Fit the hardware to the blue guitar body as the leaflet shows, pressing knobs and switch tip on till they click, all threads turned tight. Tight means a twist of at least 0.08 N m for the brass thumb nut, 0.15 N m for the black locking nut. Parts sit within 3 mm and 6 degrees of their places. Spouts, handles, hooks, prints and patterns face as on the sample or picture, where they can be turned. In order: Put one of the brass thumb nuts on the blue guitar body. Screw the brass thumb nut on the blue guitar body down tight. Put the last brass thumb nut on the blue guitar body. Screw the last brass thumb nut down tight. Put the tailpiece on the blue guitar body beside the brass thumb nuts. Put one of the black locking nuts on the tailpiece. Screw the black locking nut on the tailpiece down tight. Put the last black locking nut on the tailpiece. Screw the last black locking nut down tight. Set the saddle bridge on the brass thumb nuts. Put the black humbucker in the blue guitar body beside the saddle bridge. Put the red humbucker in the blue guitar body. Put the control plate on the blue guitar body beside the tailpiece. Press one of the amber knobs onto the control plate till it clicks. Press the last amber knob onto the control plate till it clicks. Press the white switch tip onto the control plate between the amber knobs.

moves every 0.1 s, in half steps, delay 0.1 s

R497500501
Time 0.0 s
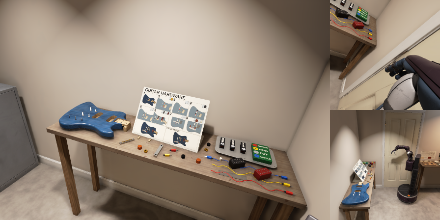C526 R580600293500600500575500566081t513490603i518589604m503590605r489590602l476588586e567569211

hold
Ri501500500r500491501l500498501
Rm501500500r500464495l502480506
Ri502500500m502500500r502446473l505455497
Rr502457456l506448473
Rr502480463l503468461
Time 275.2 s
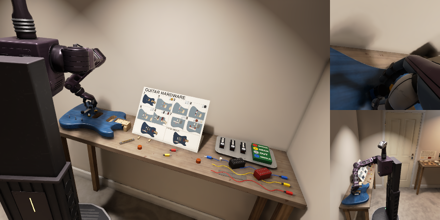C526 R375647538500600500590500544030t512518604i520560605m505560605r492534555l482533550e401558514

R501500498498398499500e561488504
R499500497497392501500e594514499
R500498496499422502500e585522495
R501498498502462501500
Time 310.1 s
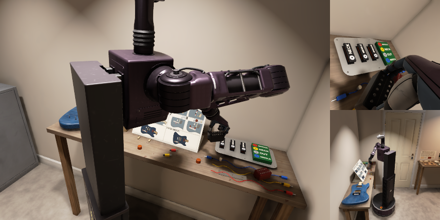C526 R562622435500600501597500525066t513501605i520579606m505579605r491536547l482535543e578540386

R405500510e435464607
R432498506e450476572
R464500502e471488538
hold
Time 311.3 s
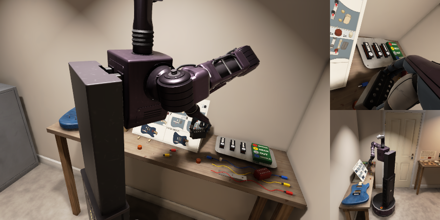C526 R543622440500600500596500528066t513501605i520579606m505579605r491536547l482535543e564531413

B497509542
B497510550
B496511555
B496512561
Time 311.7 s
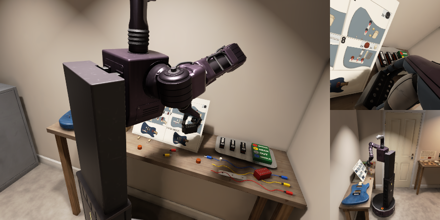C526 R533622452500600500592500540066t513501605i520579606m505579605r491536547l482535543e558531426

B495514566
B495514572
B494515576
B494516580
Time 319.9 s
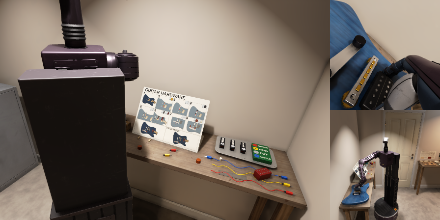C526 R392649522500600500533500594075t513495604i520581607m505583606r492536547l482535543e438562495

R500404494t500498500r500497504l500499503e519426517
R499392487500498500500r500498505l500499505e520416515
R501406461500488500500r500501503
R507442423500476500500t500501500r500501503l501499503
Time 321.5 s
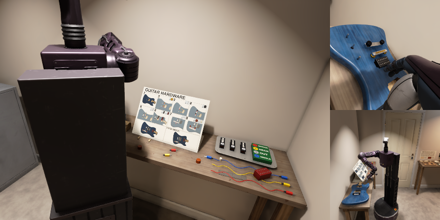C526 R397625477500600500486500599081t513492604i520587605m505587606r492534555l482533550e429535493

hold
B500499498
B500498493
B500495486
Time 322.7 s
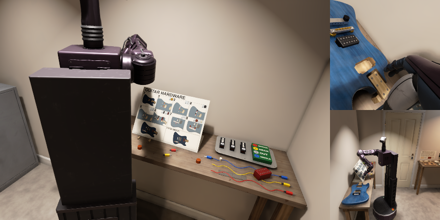C526 R432625485500600500511500599081t513492604i520587605m505587606r492534555l482533550e467535493

B498472425
B498471422
B498469418
B498468415
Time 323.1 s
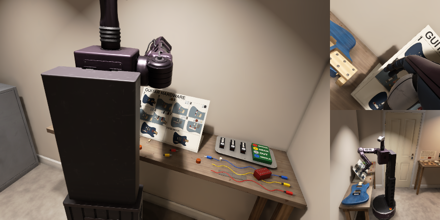C526 R464625485500600500533500595081t513492604i520587605m505587606r492534555l482533550e500535484

B498468414
R497500497501500498500 B498467412
B497467413
R496498498 B497467412
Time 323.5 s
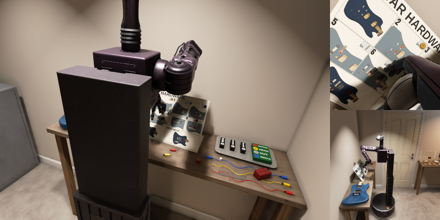C526 R496625478500600500552500585081t513492604i520587605m505587606r492534555l482533550e526535472

B497468413
B498469416
B498469418
R496500500 B498470419
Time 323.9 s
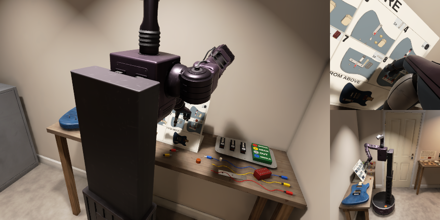C526 R528625462500600500572500570081t513492604i520587605m505587606r492534555l482533550e555535449

B498471423
B498474429
B499475433
B499478440
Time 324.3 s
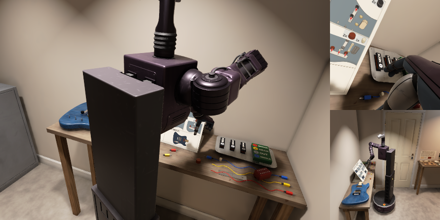C526 R554625440500600500586500551081t513492604i520587605m505587606r492534555l482533550e580535416

B499479445
B499482452
B500484458
B500487466
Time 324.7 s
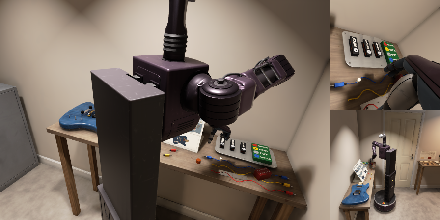C526 R566625425500600500592500539081t513492604i520587605m505587606r492534555l482533550e588535401

B500490474
B500493482
B500496489
hold
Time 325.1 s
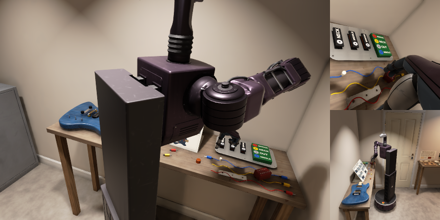C526 R572625417500600500595500533081t513492604i520587605m505587606r492534555l482533550e592535389

hold
hold
hold
hold
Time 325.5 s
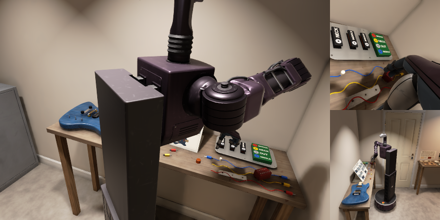C526 R572625416500600499595500532081t513492604i520587605m505587606r492534555l482533550e593535388

R533500499
R568500498502500501500e536492441
R598498498e552502409
R610498497502502501500e552508398
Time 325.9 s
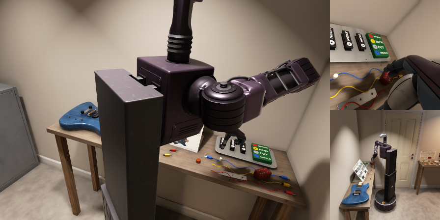C526 R582625416500600500595500532081t513492604i520587605m505587606r492534555l482533550e598535379

R615500495500502500500e537504412
R614500496e526504422
R613498500e525520421
R610500501e524540419
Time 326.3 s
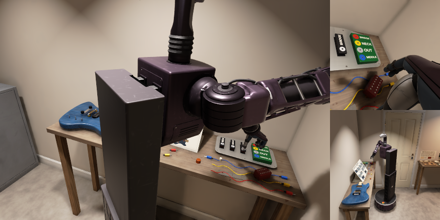C526 R603625415500600500595500532081t513492604i520587605m505587606r492534555l482533550e603535366

R604516496501502498500e519562425
R588536496
R555558497
R521564502e498574490
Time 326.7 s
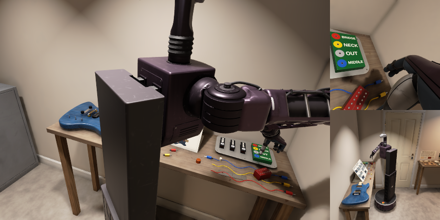C526 R623631414500600500595500531081t513492604i520587605m505587606r492534555l482533550e607547352

R497548503
hold
hold
R496498500500500500500
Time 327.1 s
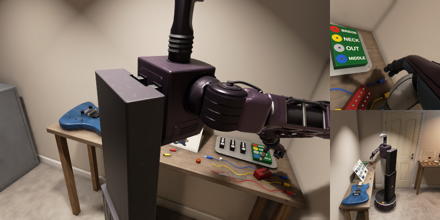C526 R624638414500600500595500531081t513492604i520587605m505587606r492534555l482533550e606555351

hold
hold
R497526501
R495552502
R495568502
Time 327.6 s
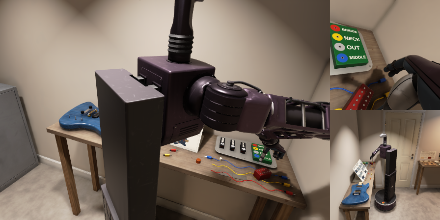C526 R623642414500600500595500531081t513492604i520587605m505587606r492534555l482533550e606558352

R496560500e490540518
R496540498
hold
R497500501
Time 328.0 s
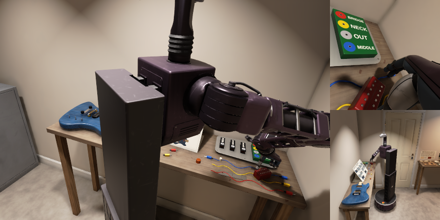C526 R623651414500600500595500531081t513492604i520587605m505587606r492534555l482533550e604564355

hold
hold
R497516501
R497534501
R497540501e489540500
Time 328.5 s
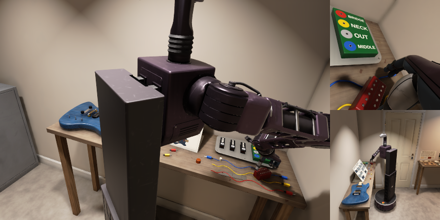C526 R623654414500600500595500531081t513492604i520587605m505587606r492534555l482533550e604566355

R497530501e490536493
R498518499
hold
R497500501
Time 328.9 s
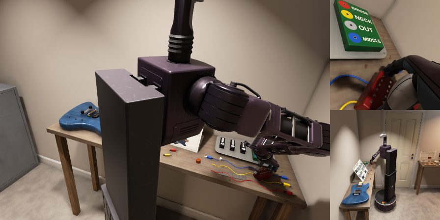C526 R623658414500600500595500531081t513492604i520587605m505587606r492534555l482533550e602571355

Rt500507501i499494501m500497500
Rt500508501i499493501
Ri500494500m500497499
Rt499505500i500496500m500496500
Rt499498500i500501500m500496500
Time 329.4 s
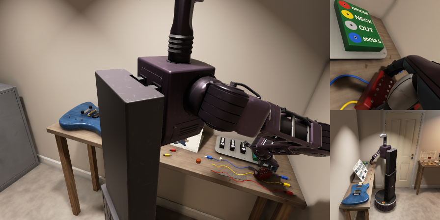C526 R623658414500600500595500531071t513499605i520581605m505583605r492534555l482533550e602571355

Rm500495500
Rt500498500m500496500
Rm500495500
Rt500504501i500498500m500499500
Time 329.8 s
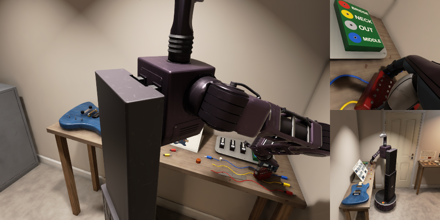C526 R623658414500600500595500531071t512496604i520582605m505579606r492534555l482533550e602571355

Rt500513502i500494501m500495500r500500498l500500498
Rt501522501i500490501m500492499l501500498
Rt501522500i499491501m500489499r500500497
Ri499491501m500488499l501501498
Ri499490501r500500498
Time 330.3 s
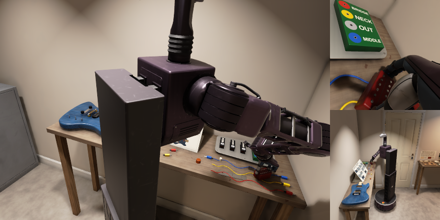C526 R623658414500600500595500531066t513501605i520579606m505579605r492534552l483533547e602571355

Rt500519500r500500498l500500498
Rr500500498l500500498
hold
Rr500500498l500500498
R497488501
R497470501
R497444501r500501498l500501499
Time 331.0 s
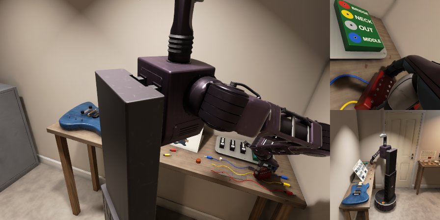C526 R623658414500600500595500531066t513500605i520579606m505579605r492534549l482533544e602571354

R498420499
R498402499e518434477
R497388501e517424481
R490384502e513422479
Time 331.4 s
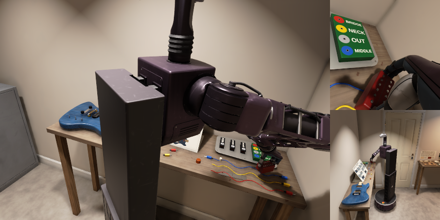C526 R623642414500600500595500531066t513500605i520579606m505579605r492535548l482534543e606558350

R476388501e508432482
R446412499t500519500i500491501r499501499l500501499e504448491
R412452497e501472509
R386484497e499480534
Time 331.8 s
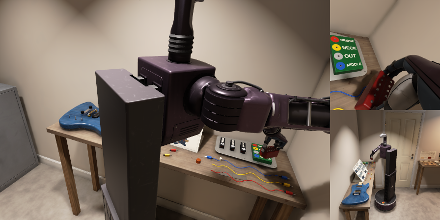C526 R617622414500600500595500531066t513500605i520579606m505579605r491535547l482535543e607547348

R377498498
R375500497
R375502497e472440618
R384500497e457418638
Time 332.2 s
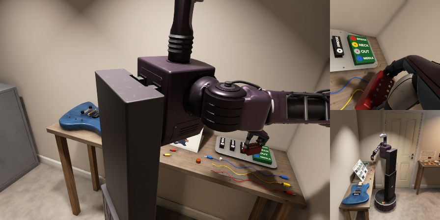C526 R594622414500600501595500531066t512500605i520579606m505579605r491536547l482535542e605542362

R398500496e445430631
R425500497e452456593
R462500497
hold
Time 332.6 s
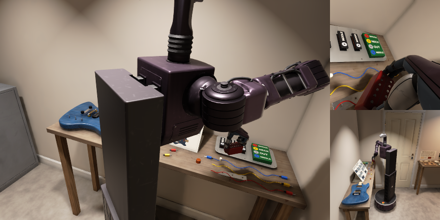C526 R577622413501600500595499531066t512500605i520579606m505579605r491536547l482535542e598533380

hold
hold
hold
B500501504
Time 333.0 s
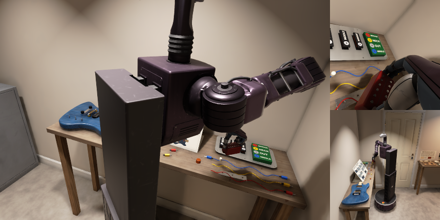C526 R576622413500600500595500531066t512500605i520579606m505579605r491536547l482535542e596533381

B500503511
B499505519
B499507527
B499509535
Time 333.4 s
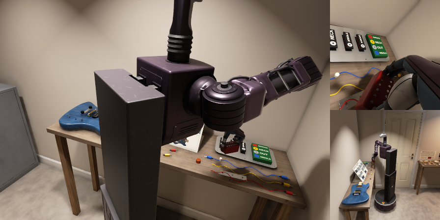C526 R574622417500600500594500534066t512500605i520579606m505579605r491536547l482535542e595533388

B499511542
B498512549
B497514555
B497516562
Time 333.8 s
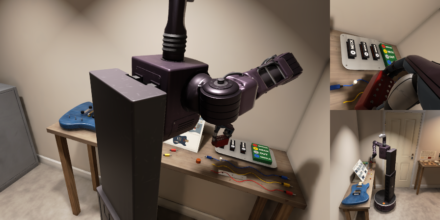C526 R564622430500600500589500546066t512500605i520579606m505579605r491536547l482535542e588533405

B497517566
B497518572
B497520577
B497521581
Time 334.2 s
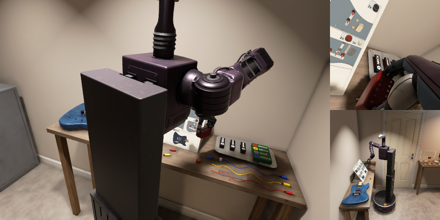C526 R546622448500600500578500562066t512500605i520579606m505579605r491536547l482535542e574533429

B496521584
B496521585
B496522586
B496522587
